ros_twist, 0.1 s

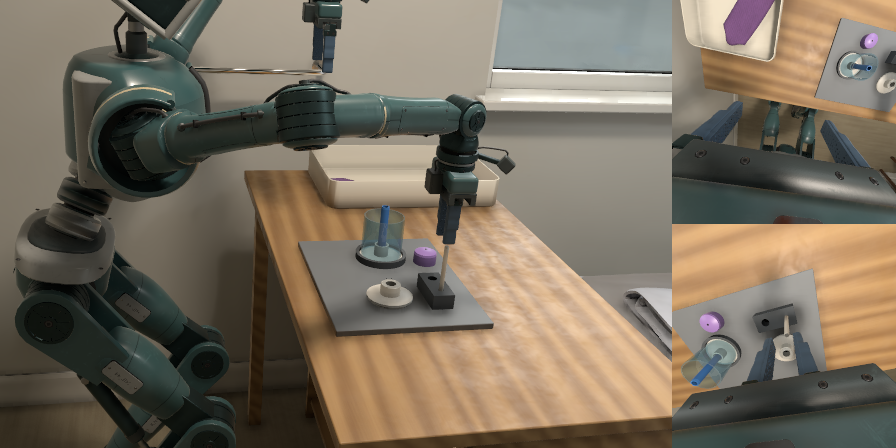R 553 -291 149, 0 1 -100, 0 -100 -1, 26. L 395 132 352, 0 0 -100, 0 -100 0, 110. Base. Camera 88 -1515 691, 20 90 -39, 98 -18 7

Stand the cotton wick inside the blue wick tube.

right_twist: {linear: {x: 0.005, y: -0.004, z: -0.069}, angular: {x: 0.00, y: 0.00, z: 0.00}}
right_gripper: {position: 0.026}
left_twist: {linear: {x: 0.000, y: 0.000, z: 0.000}, angular: {x: 0.00, y: 0.00, z: 0.00}}
left_gripper: {position: 0.110}
cmd_vel: {linear: {x: 0.000, y: 0.000}, angular: {z: 0.00}}
